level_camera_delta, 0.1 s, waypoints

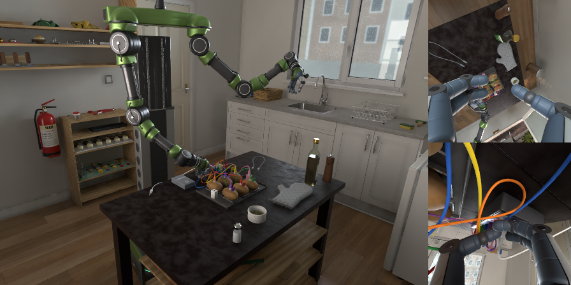R -23 735 1602, 30 70 65, -95 23 19, 0, tips 0 -6 128, 12 -1 127, -12 14 132. L 500 255 1715, -1 93 -36, 29 -34 -90, 34, tips 0 27 129, 12 -25 131, -12 -25 131. Base. Camera 1549, 1 32 95, 100 -2 0

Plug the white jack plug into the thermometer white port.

R499514500500500501500t500518485i500492494m500478487 L500500500500500500501t500500500i500500500m500500500 B500500500
